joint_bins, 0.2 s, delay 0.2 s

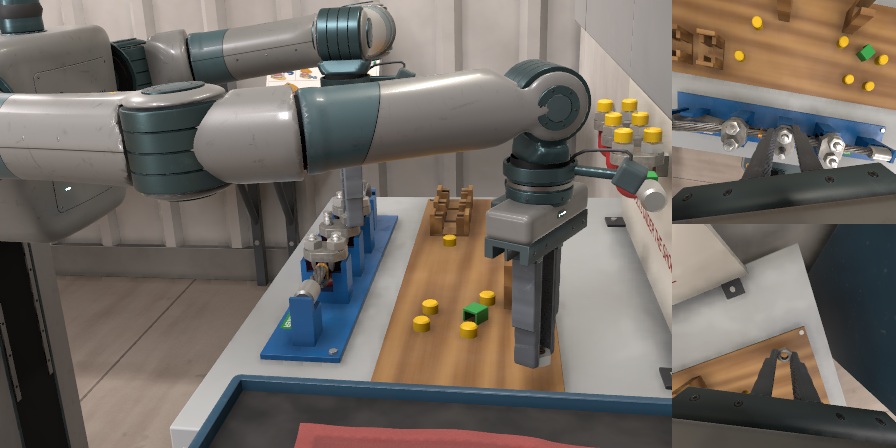R joints 93 22 -90 44 -89 93 -132, 808 -270 53, 0 0 -100, -43 -90 0, 23. L joints 96 21 -86 107 -83 95 -72, 540 30 93, 0 0 -100, 37 -93 0, 32. Torso joints 612. Camera 818 -1006 447, -27 91 -33, 96 26 -6

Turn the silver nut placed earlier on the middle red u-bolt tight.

128 128 128 128 128 128 128 2 129 128 127 128 129 128 151 65 128
